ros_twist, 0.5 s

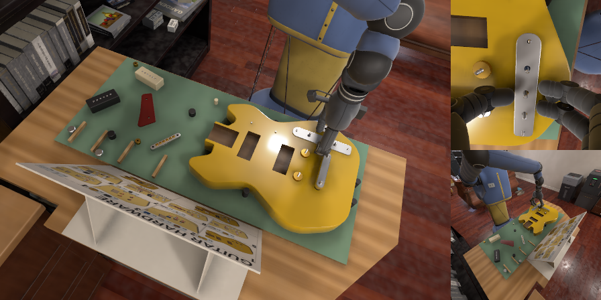R 609 245 62, -1 0 -100, -98 -21 1, 29, tips 0 -26 159, 15 25 160, -15 25 160. Base. Camera 1154 244 716, -47 -24 -85, -56 82 8

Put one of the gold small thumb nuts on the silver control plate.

twist: {linear: {x: 0.018, y: -0.177, z: 0.043}, angular: {x: 0.00, y: 0.00, z: 0.00}}
gripper: {position: 0.030}
thumb: {thumb_x: 0.000, thumb_y: 0.000, thumb_z: 0.000}
index: {index_x: 0.000, index_y: 0.000, index_z: 0.000}
middle: {middle_x: 0.000, middle_y: 0.000, middle_z: 0.000}
cmd_vel: {linear: {x: 0.000, y: 0.000}, angular: {z: 0.000}}
